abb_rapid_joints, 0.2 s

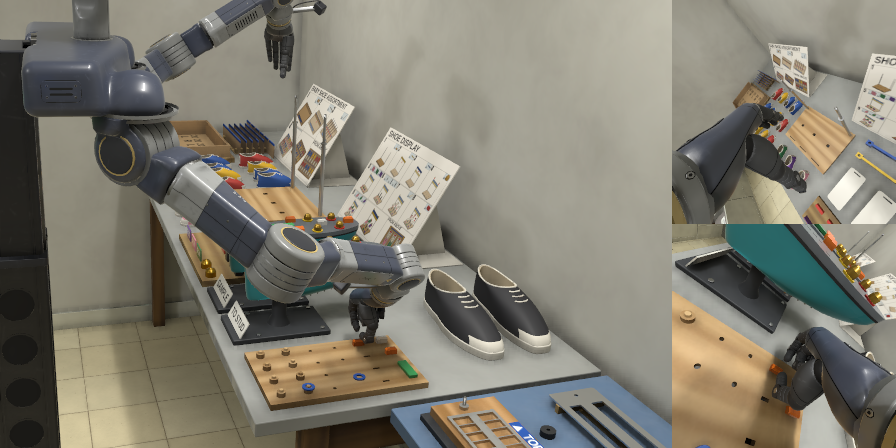R joints 42 64 -97 61 113 -61 -84, 511 -143 18, 0 7 -100, -1 100 7, 9, tips 18 30 106, 18 64 108, 6 43 74, -10 40 66, -22 39 59. L joints 56 100 -58 54 44 -104 53, 539 559 429, -1 0 -100, -34 -94 0, 96, tips 15 12 123, 21 -106 124, 4 -106 125, -13 -107 122, -28 -104 102. Torso joints 644. Base. Camera -42 -1451 753, 33 88 -33, 94 -33 6
T_ROB_R: MoveAbsJ [41.8,64.0,-96.7,61.2,112.6,-61.3,-84.1], vmax, fine, tool0;
T_ROB_R: g_MoveTo 8.9;
T_ROB_R: Set_thumb [17.6,29.8,106.4];
T_ROB_R: Set_index [17.6,64.1,107.8];
T_ROB_R: Set_middle [6.1,43.3,73.8];
T_ROB_R: Set_ring [-9.7,40.5,66.0];
T_ROB_R: Set_little [-21.7,39.0,59.5];
T_ROB_L: MoveAbsJ [56.3,100.3,-57.6,54.2,44.1,-103.5,53.5], vmax, fine, tool0;
T_ROB_L: g_MoveTo 96.0;
T_ROB_L: Set_thumb [15.1,12.0,123.1];
T_ROB_L: Set_index [21.1,-105.7,124.2];
T_ROB_L: Set_middle [4.0,-106.2,125.3];
T_ROB_L: Set_ring [-12.5,-106.9,121.5];
T_ROB_L: Set_little [-28.1,-104.4,102.2];
Set_torso [643.7];
Set_base [0.0,0.0,0.0];

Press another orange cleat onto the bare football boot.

T_ROB_R: MoveAbsJ [41.1,63.0,-96.9,60.1,111.7,-60.5,-84.5], vmax, fine, tool0;
T_ROB_R: g_MoveTo 8.8;
T_ROB_R: Set_thumb [17.6,29.2,106.7];
T_ROB_R: Set_index [17.3,63.8,107.7];
T_ROB_R: Set_middle [6.6,43.7,73.6];
T_ROB_R: Set_ring [-9.8,40.6,65.6];
T_ROB_R: Set_little [-21.5,39.0,59.5];
